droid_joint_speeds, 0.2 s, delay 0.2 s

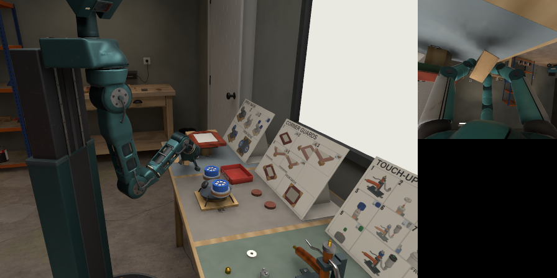R joints -55 2 120 11 -71 -116, 222 418 60, -39 70 -60, -92 -30 25, 22, tips 0 -33 158, 11 6 153, -11 6 152. Torso joints 611. Base. Camera 507 -848 609, -12 94 -33, 99 13 0

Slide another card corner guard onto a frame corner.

[0.29, 0.35, -0.47, 0.36, -0.24, 0.31, 0.95, 0.000, 0.000, 0.000, 0.000, 0.000, 0.000, 0.000, 0.000, 0.000, 0.000, 0.000, 0.000, 0.00]
